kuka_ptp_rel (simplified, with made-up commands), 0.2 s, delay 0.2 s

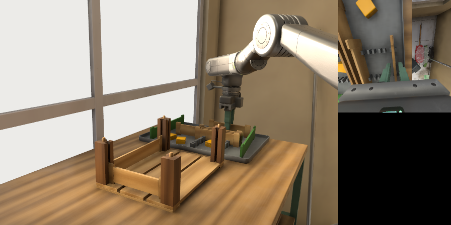R joints 6 83 14 0 82 -43, 823 -141 41, 0 0 -100, 60 -80 0, 21. Torso joints 484. Base. Camera -106 479 331, 91 -36 -22, -37 -93 2

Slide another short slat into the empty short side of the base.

GRIP(0.0)
